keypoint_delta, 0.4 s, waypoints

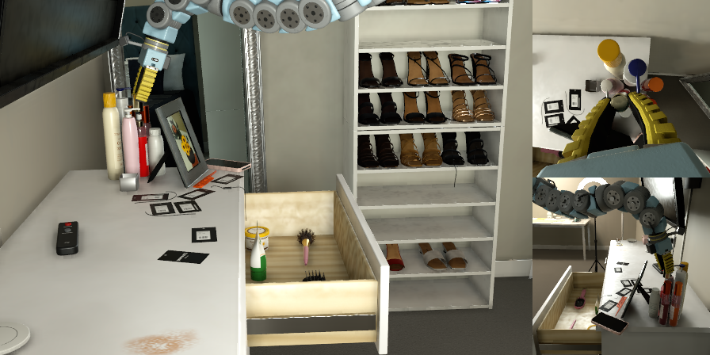R -345 299 1881, -35 93 -12, -35 -1 94, 22. Base. Camera 708, -1 27 96, 100 2 0

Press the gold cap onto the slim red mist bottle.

R498510507501500509510500469 B500501500
